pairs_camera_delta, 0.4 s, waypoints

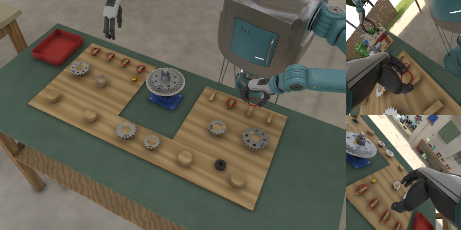R -228 -337 1237, -2 62 79, -30 75 -59, 62, tips 15 8 124, 24 85 125, 6 85 125. L 306 -54 1180, -3 61 79, 84 44 -31, 38, tips 15 -19 124, 24 -71 125, 6 -72 125. Base. Camera 960, 2 -62 -79

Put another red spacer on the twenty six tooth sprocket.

R: position x=-1 y=+0 z=+0 grip=+1 thumb thumb_x=+0 thumb_y=-1 thumb_z=+0 index index_x=+1 index_y=+0 index_z=+0 middle middle_x=+0 middle_y=+0 middle_z=+0 | L: position x=-136 y=-68 z=-38 rotation rx=-2.3 ry=-1.1 rz=-7.0 grip=-15 thumb thumb_x=+0 thumb_y=-3 thumb_z=-1 index index_x=+0 index_y=+2 index_z=-1 middle middle_x=+0 middle_y=+1 middle_z=+0 | base forward=+0 left=+0 turn_left=+0.0
